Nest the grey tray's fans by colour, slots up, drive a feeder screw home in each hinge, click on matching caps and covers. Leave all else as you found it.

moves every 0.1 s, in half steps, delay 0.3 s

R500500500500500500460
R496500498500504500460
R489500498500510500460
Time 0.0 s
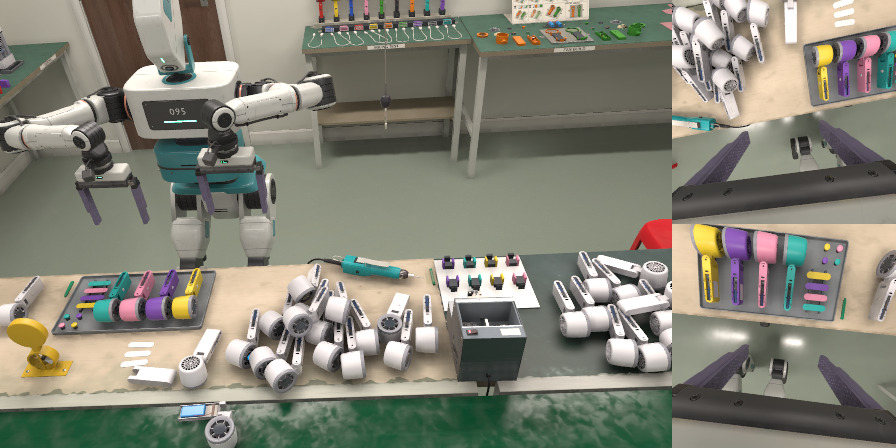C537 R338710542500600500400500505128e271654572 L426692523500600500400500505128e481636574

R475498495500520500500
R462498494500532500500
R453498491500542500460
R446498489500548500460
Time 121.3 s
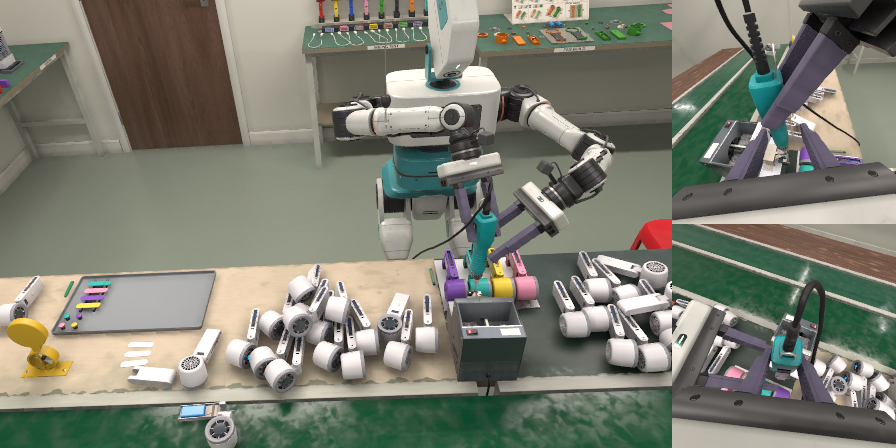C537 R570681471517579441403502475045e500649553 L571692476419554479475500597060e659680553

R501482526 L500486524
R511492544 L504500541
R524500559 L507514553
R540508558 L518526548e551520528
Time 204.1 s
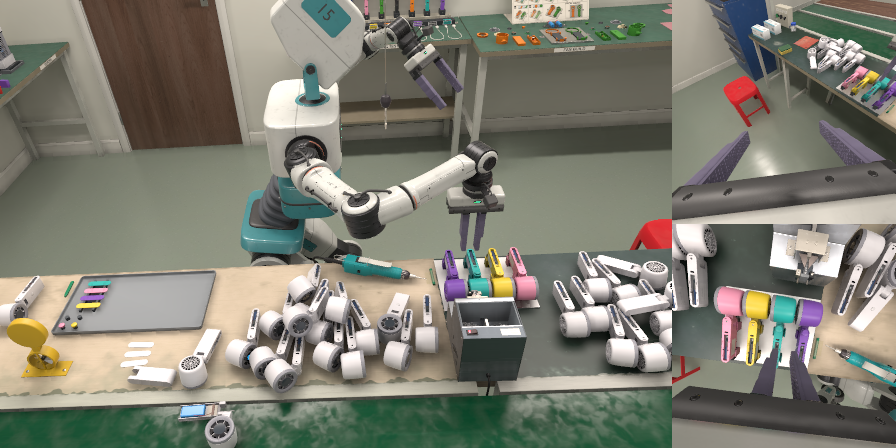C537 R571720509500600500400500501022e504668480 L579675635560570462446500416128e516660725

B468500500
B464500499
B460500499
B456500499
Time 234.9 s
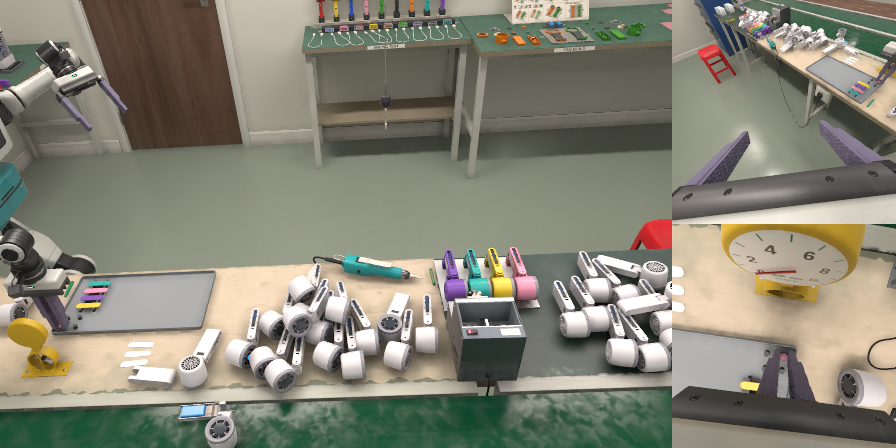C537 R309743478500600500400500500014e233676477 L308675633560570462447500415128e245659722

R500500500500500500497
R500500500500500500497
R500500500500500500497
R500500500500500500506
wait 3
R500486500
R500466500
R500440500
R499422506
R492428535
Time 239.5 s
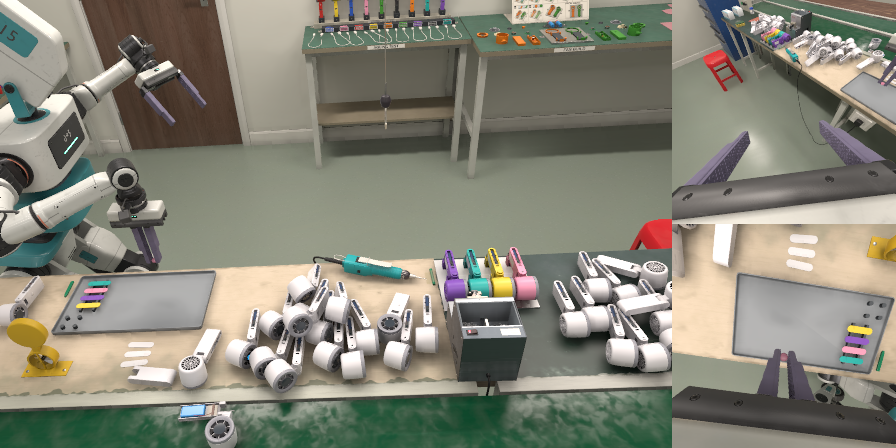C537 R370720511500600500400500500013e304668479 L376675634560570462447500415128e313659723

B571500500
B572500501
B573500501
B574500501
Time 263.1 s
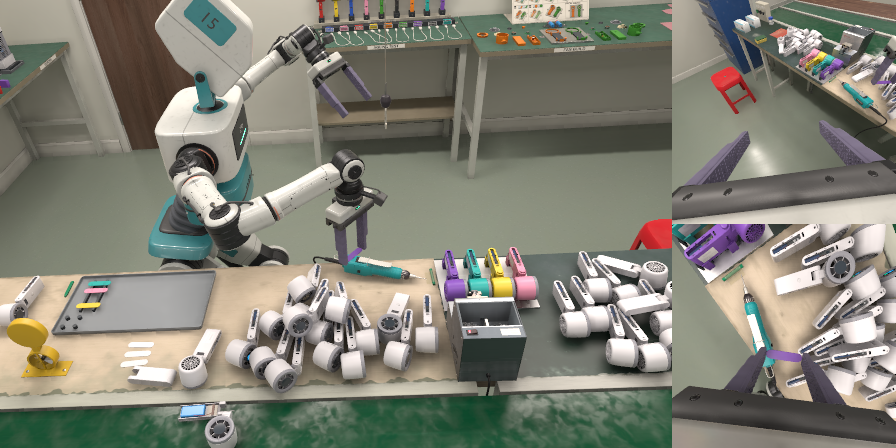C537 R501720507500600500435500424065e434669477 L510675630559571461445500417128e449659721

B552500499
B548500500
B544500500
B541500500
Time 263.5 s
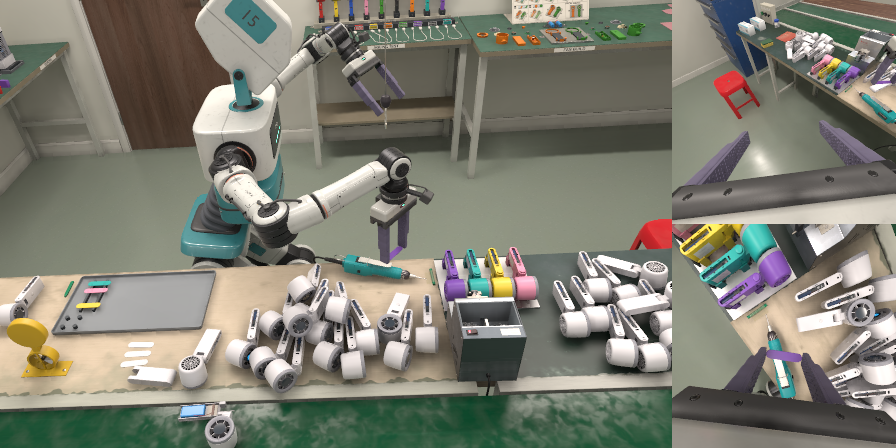C537 R527720507500600500435500424065e460669477 L536675630559570461445500417128e476659721

B537500500
B532500500
B527500499
B523500499
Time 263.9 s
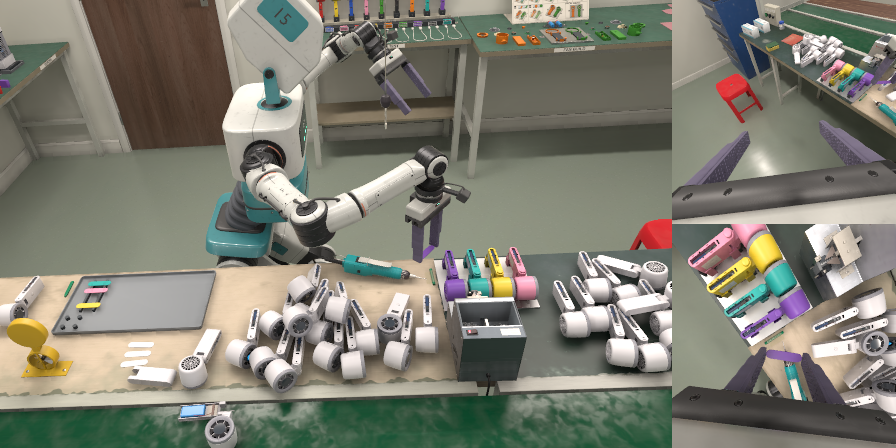C537 R549720506500600500435500424065e484669477 L558675629559570461445500417128e499659721

B518500500
B514500500
B509500500
hold
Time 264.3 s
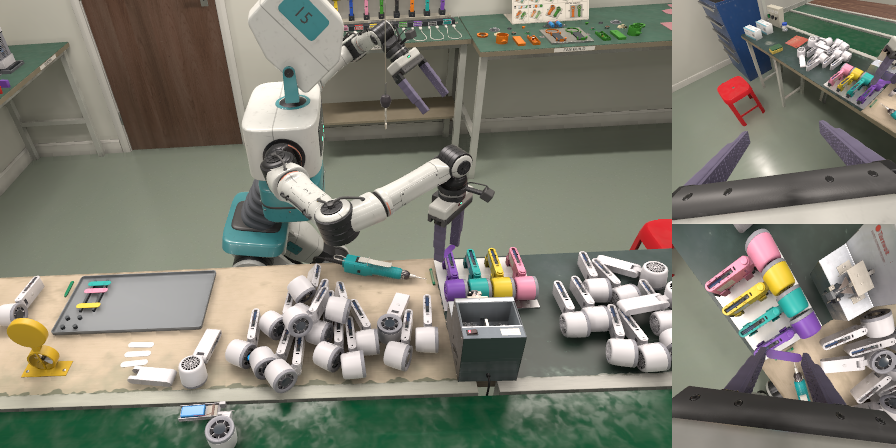C537 R560720506500600500435500424065e494669476 L570675629559571460444500417128e510659720

hold
hold
hold
hold
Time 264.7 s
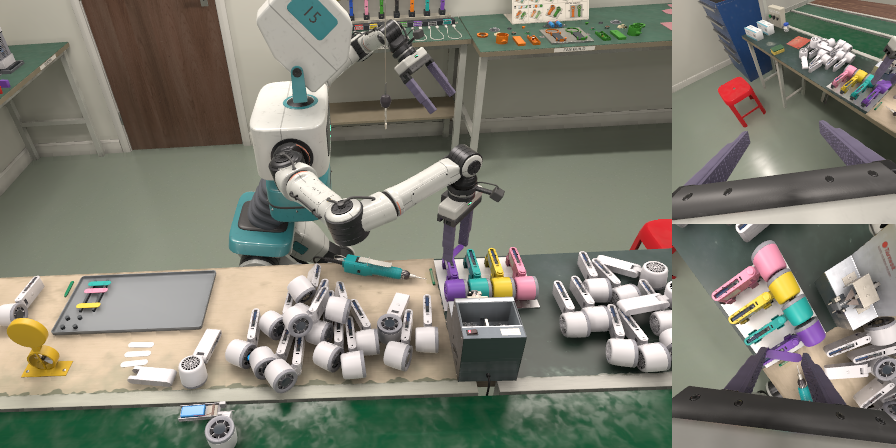C537 R563720506500600500435500424065e496669476 L573675629559571460445500417128e512660720

R499500503500494500500
R499500506500488500500
R500502510500478500500
R500504514500468500500
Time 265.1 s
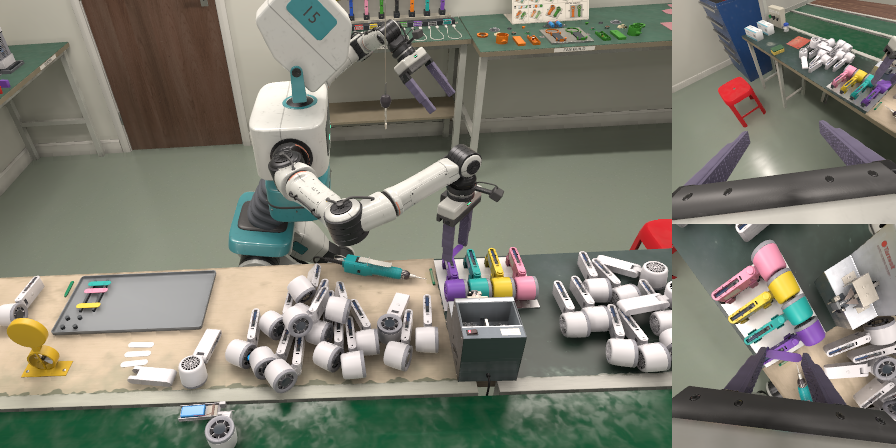C537 R563720506500600500435500424065e496669476 L573675629559570460445500417128e512659720

R500504517500460500500
R499502520500456500500
R498502521500454500500
R499504520500454500500
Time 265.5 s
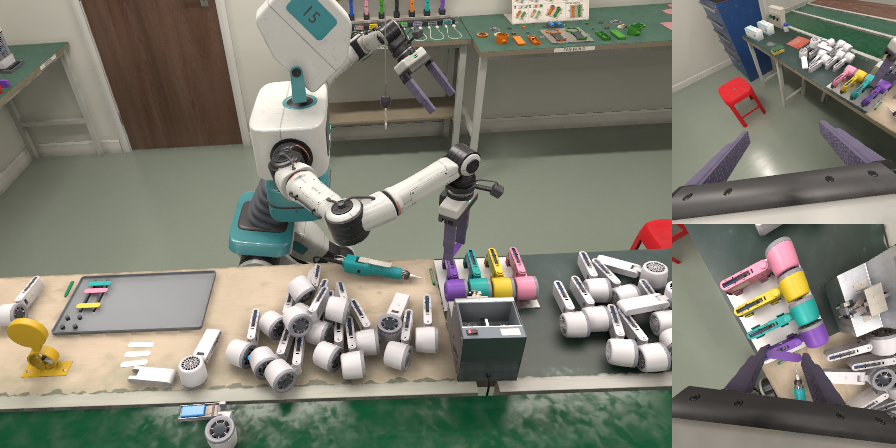C537 R563721508500600500447500415065e497669477 L573675629559570460445500417128e512659720

R500504517500458500500
R499504516500464500500
R498502511500474500500
R500500507500484500500
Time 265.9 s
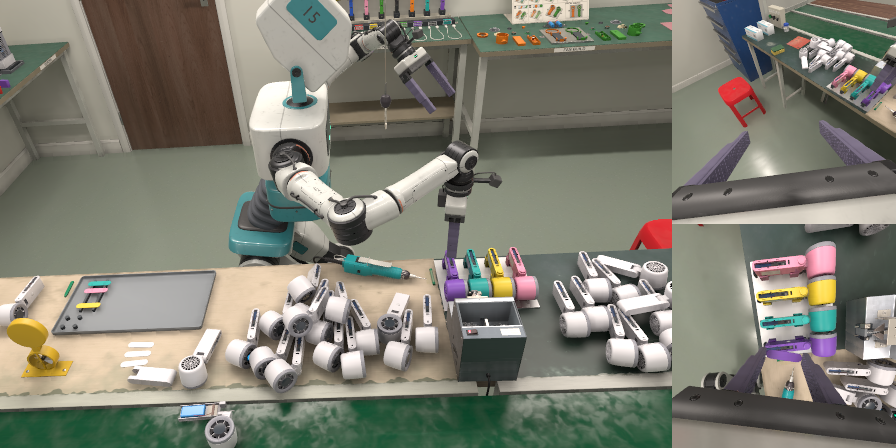C537 R563721513500600500483500401065e499670478 L573675629559570460445500417128e512659720

hold
hold
hold
hold
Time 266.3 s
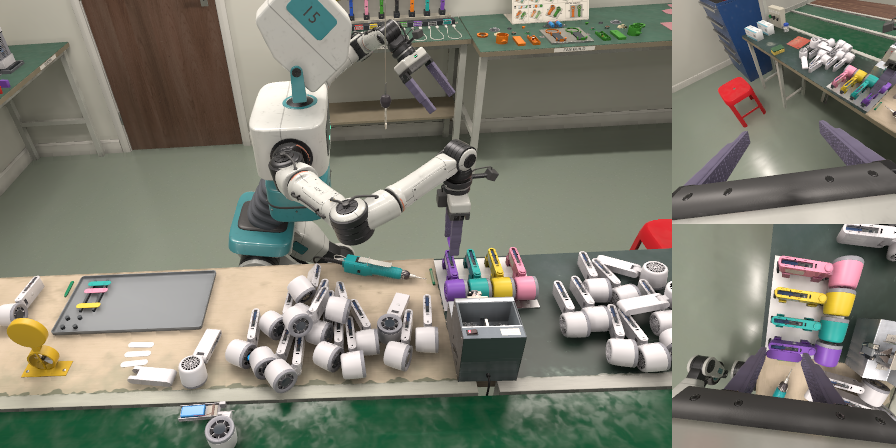C537 R563722515500600500501500400065e499670478 L573675629559570460445500417128e512659720

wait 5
R497500499
hold
hold
hold
R500514500500498500500
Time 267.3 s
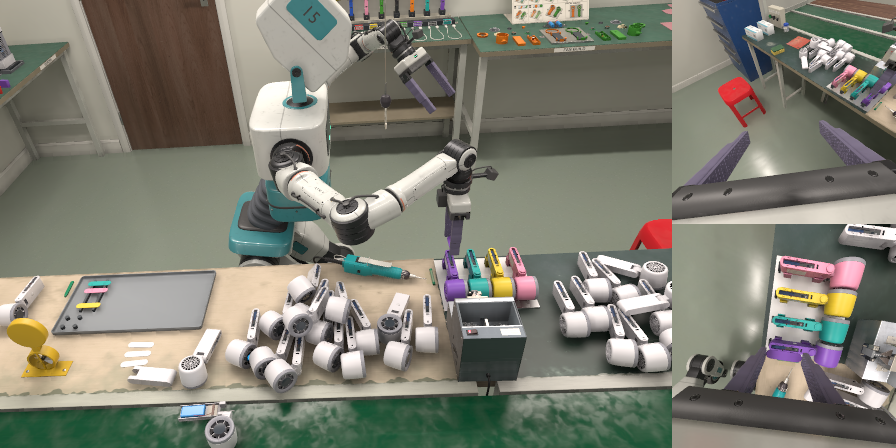C537 R563722515500600500500500400065e499670478 L573675629559570460445500417128e512659720

R500528500
R499542498
R499546498
R499538498
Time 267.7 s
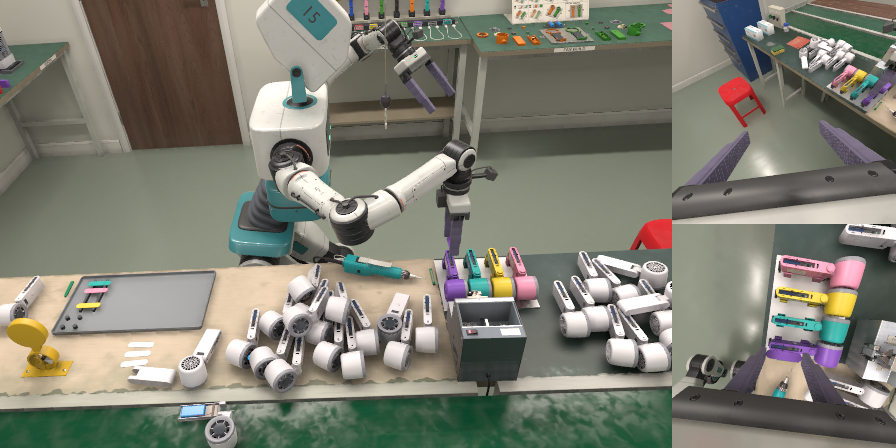C537 R562723515500600500501500400065e499670478 L573675629559570460445500417128e512659720

R500524500502500499510
R500510500500500500506
R500502500
hold
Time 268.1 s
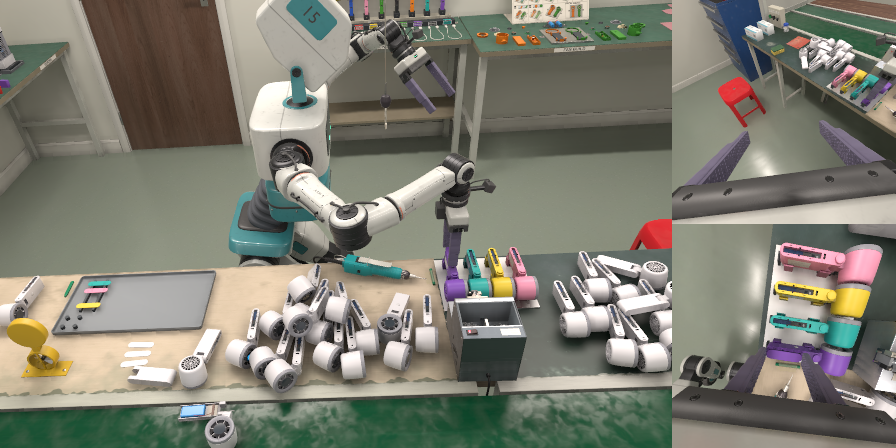C537 R562732515500600500501500400065e498674477 L573675629559570460445500417128e512659720

hold
hold
hold
hold
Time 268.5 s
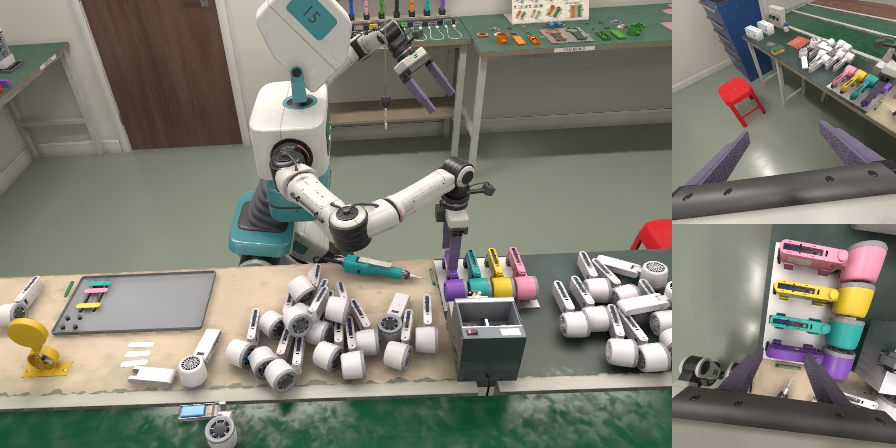C537 R562733515500600500501500400071e498674477 L573675629559570460445500417128e512660720

R500494500
R500490500e501488502
R500492500
hold
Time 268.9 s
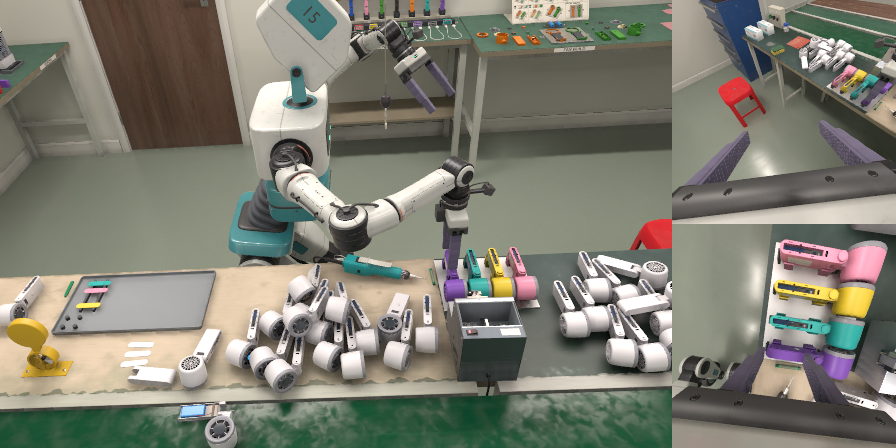C537 R562733515500600500501500400071e498674477 L573675629559570460445500417128e512660720

hold
R500500500501500502460
R500500500501500502460
R500500500500500500460
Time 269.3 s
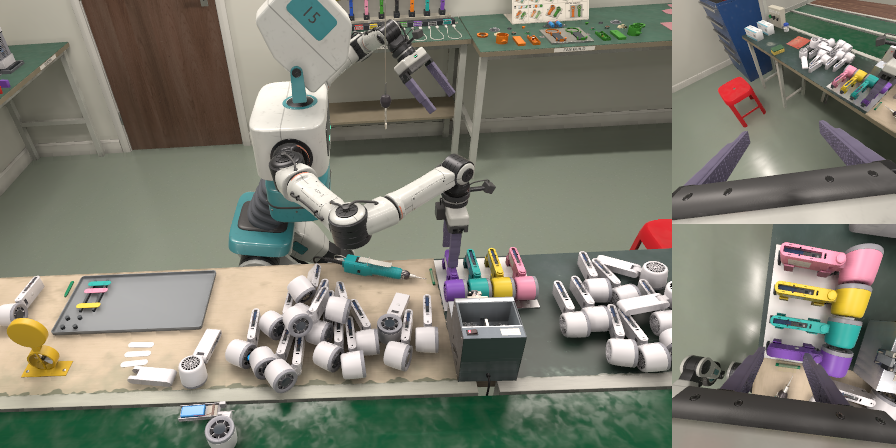C537 R562731515500600500501500400071e498672477 L573675629559570460445500417128e512660720

hold
R500500500500500500461
hold
hold
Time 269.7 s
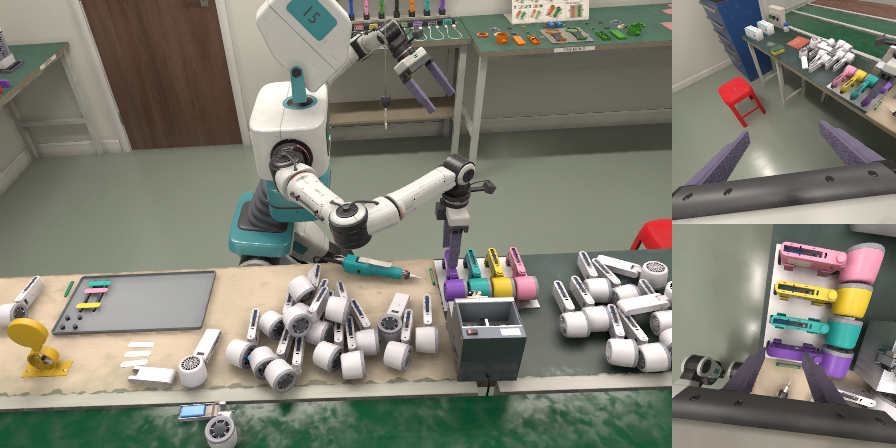C537 R562731515500600500501500400057e498672477 L573675629559570460445500417128e512660720

hold
R500504500
R500512500
R500518500
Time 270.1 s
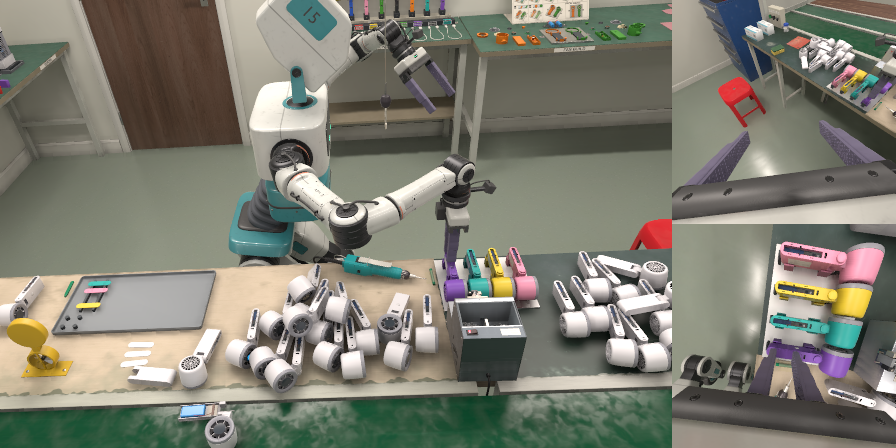C537 R562731515499600500501500400029e498672477 L573675629559570460445500417128e512660720

R500518500
R500526500
R500532500
R500536500
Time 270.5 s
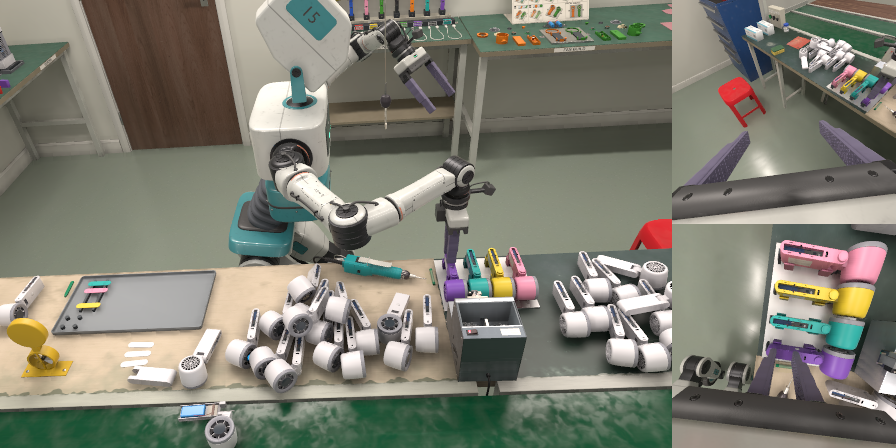C537 R562733515500600500501500400029e498673477 L572675629559570460445500417128e512660720

hold
hold
R500522500
R500506500
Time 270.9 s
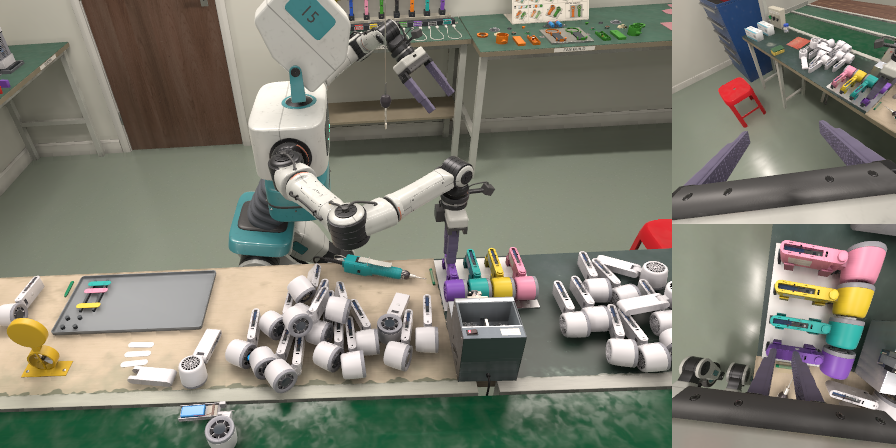C537 R562733515501600500501500400029e498673477 L572675629559570460445500417128e512660720

R500482500
R502458499502502499540
R501450497501512497540
R501462494500526500540
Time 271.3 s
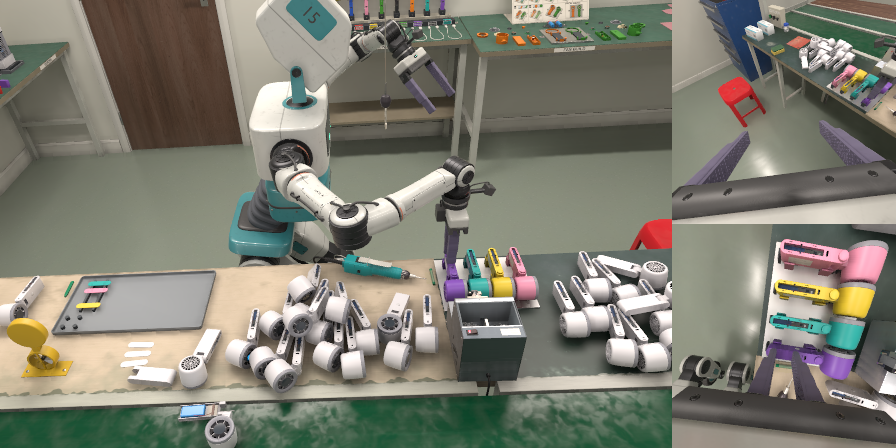C537 R562733515499600500501500400029e498673477 L573675629559570460445500417128e512660720

R503476491500538500540
R503488491500544500540
R503492491500548500527
R505494489500550500500
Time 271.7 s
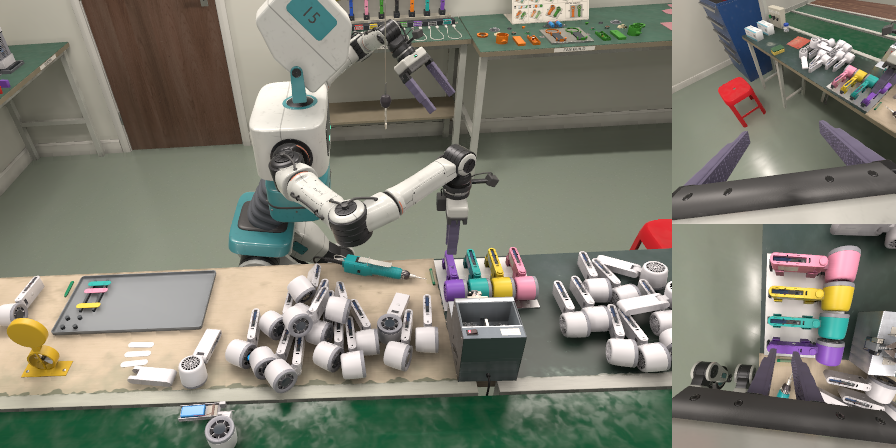C537 R563723514500600500484501401048e498670477 L573675629559570460445500417128e512660720

R505494489500550500500
R503494491500550500500
R503492491500546500500e497490499
R503494491500540500500
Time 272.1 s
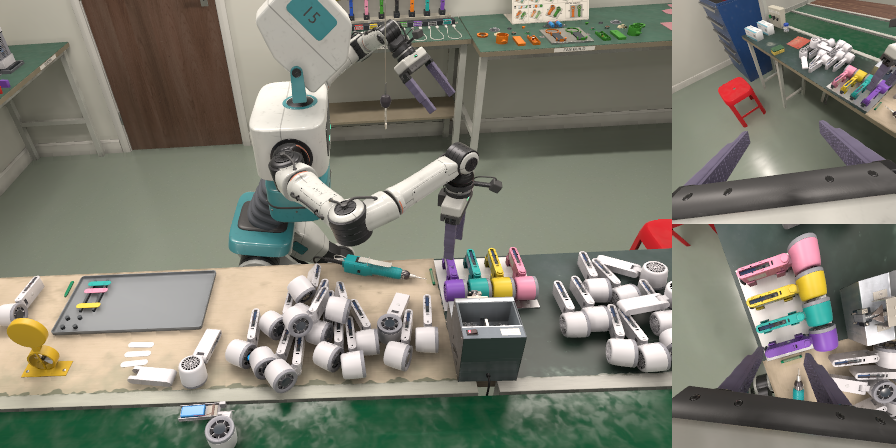C537 R563722511500600500449500414075e498670477 L573675629559570460445500417128e512660720

R503496493500528500500
R502498496500518500500
hold
R500500500
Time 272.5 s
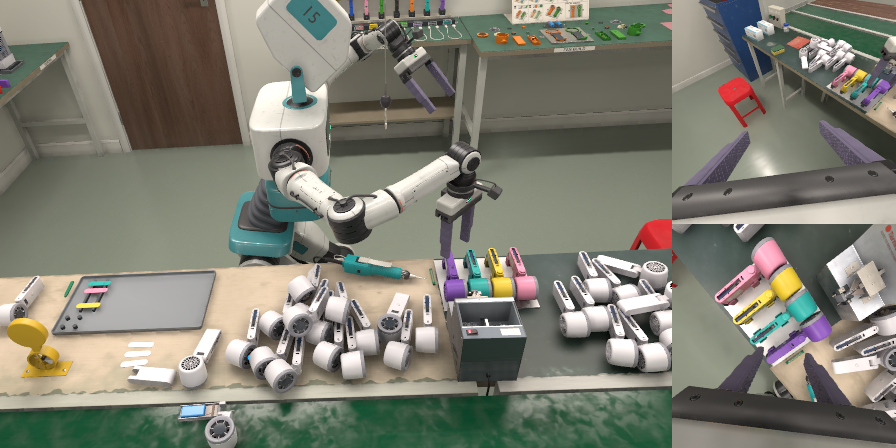C537 R564720510500600500426500433075e498669477 L573675629559570460445500417128e512660720

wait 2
B499500500
B495500500
B490500500
B486500500
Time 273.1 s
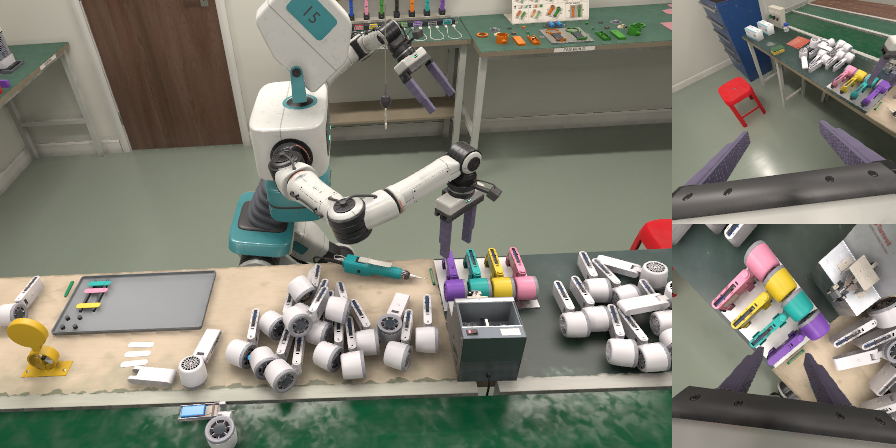C537 R564720509500600500424501435075e498669477 L573675629559570460445500417128e512660720

B481500500
B476500501
B471500501
B467500500
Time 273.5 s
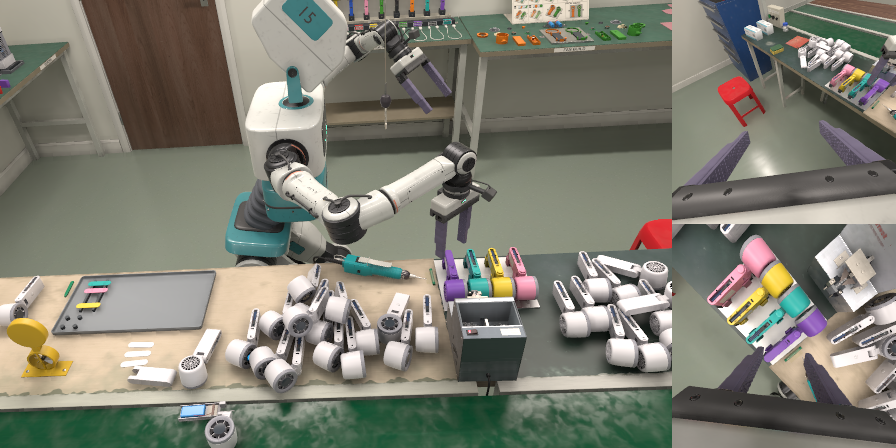C537 R560720509500600500424500435075e494669477 L569675629559570460445500417128e508660720

B462500500
B458500501
B454500501
B451500500
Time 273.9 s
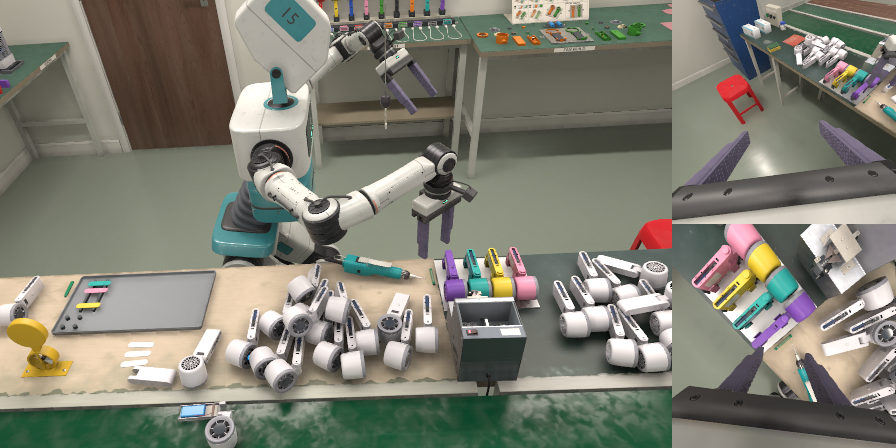C537 R547720510500600500424500435075e478669478 L555675629559570460445500417128e492660721

B447500500
B444500501
B440500501
B437500501
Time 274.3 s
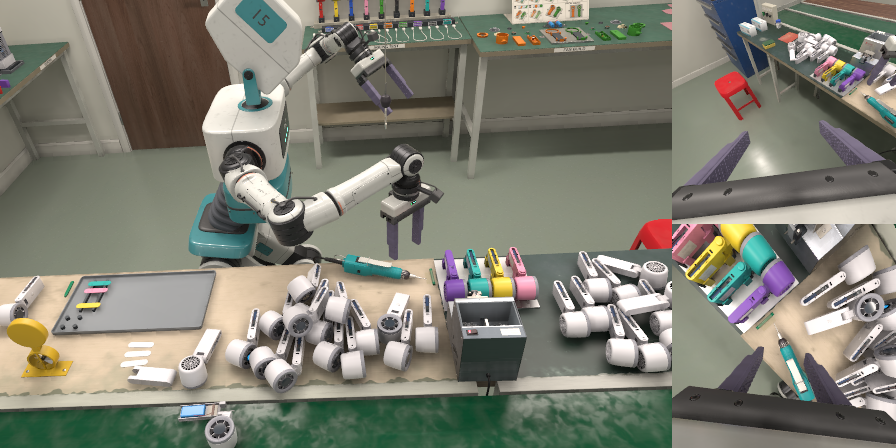C537 R529720510500600500424500435075e463669478 L537675630559570461445500417128e476660721

B435500501
B433500501
B431500501
B429500501
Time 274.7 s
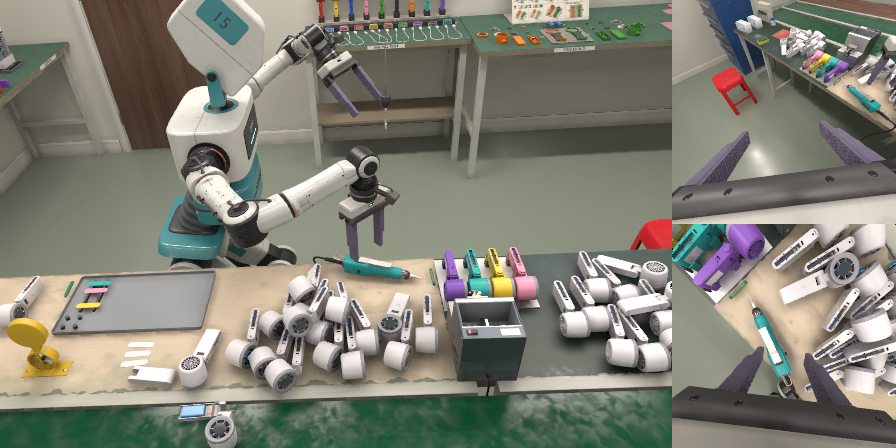C537 R503720511500600500424500435075e437669479 L511675630559570461445500417128e450660721

B428500501
B426500501
B426500501
B425500501
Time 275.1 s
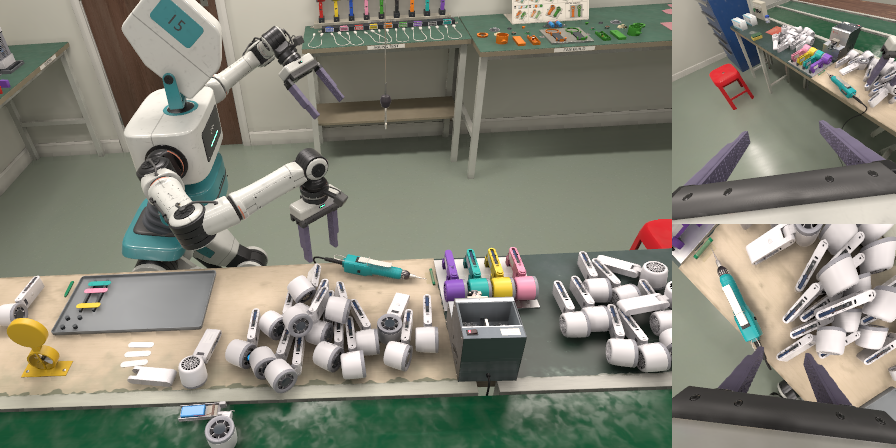C537 R470720512500600500424500435075e400669479 L477675631559570461445500416128e411660722

B425500501
B425500501
B426500501
B427500501
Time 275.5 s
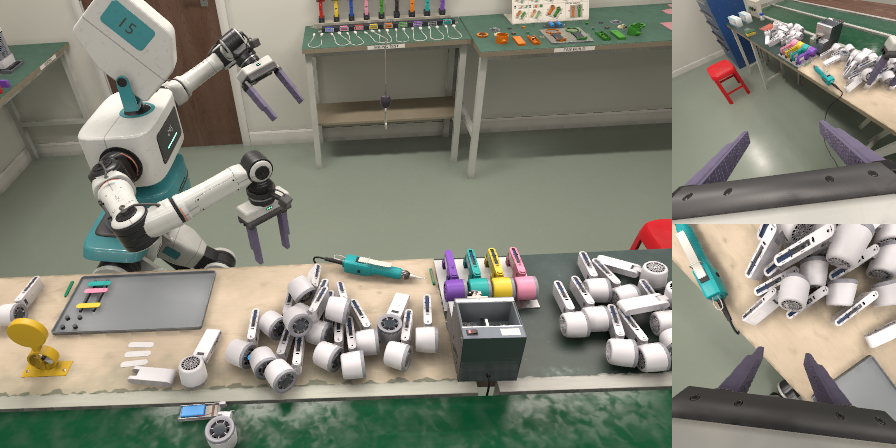C537 R437720512500600500424500434075e367669479 L444675632559570461446500416128e378660723

B429500501
B430500501
B431500501
B433500501
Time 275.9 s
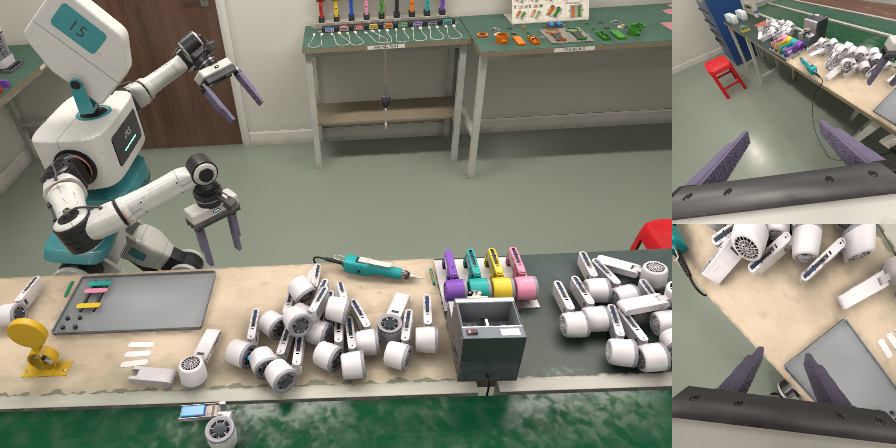C537 R405720513500600500425501434075e336669480 L412675632560570461446500416128e346660723

B436500500
B439500500
B442500501
B445500501
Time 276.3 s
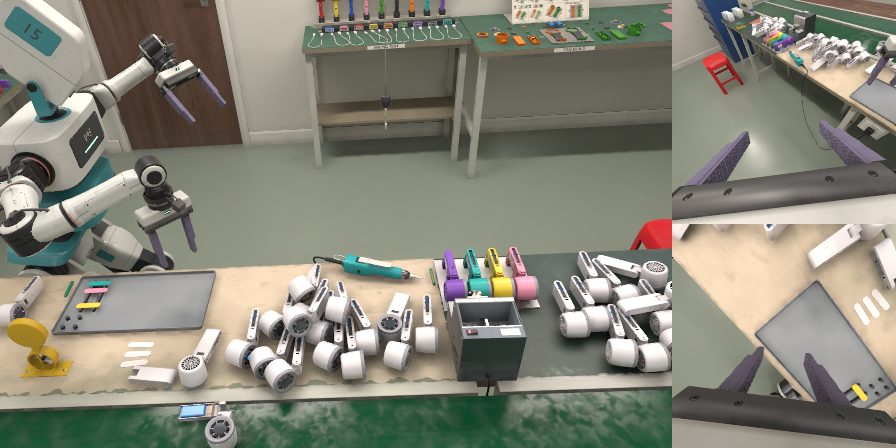C537 R379720513500600500425501434075e314669480 L385675633560570461446500416128e323660723

B448500501
B452499501
B456499501
B461500500
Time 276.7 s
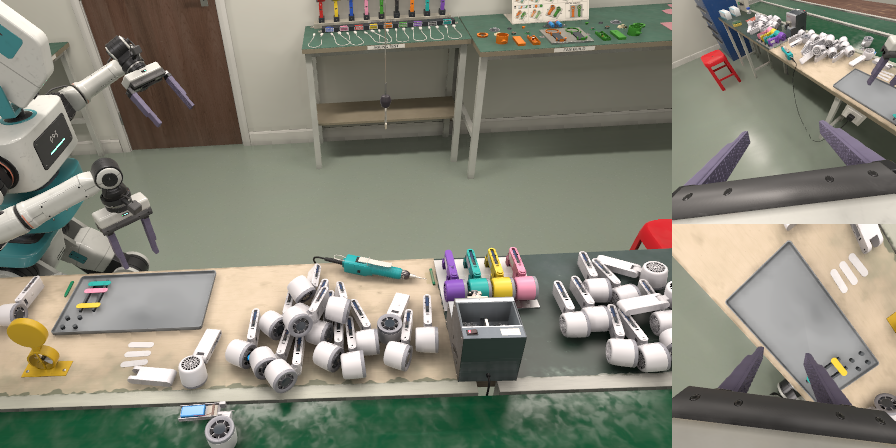C537 R354720513500600500425501434075e288669480 L360675633560570462446500416128e297660723

B465501500
B469500500
B473500500
B478500500
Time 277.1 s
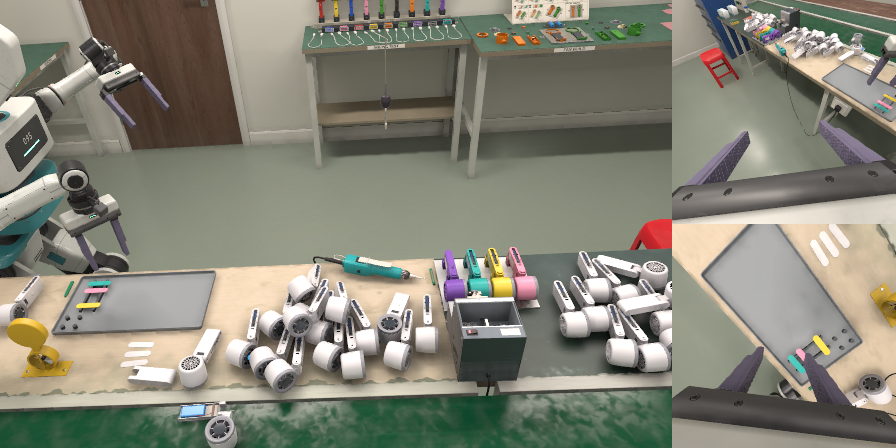C537 R332720513500600500425501434075e265669480 L338675633560570462446500416128e274660723

B483500501
B488500501
B492500500
hold
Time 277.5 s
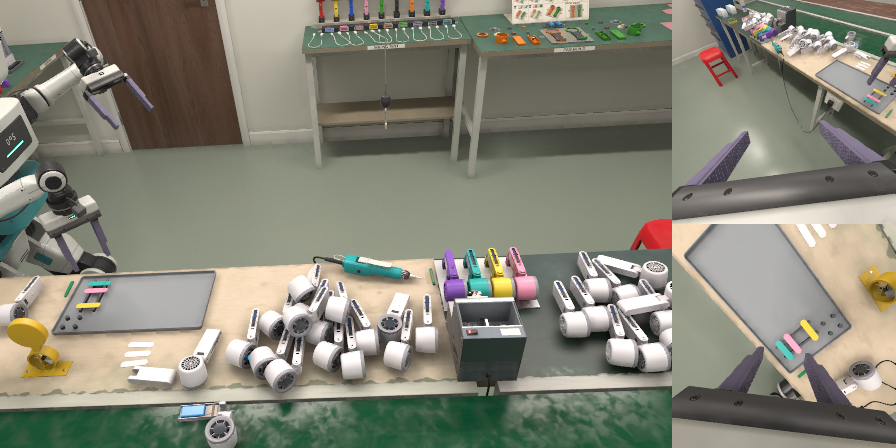C537 R321720513500600500425501434075e255669480 L327675633560570462446500416128e264660723

hold
hold
hold
hold
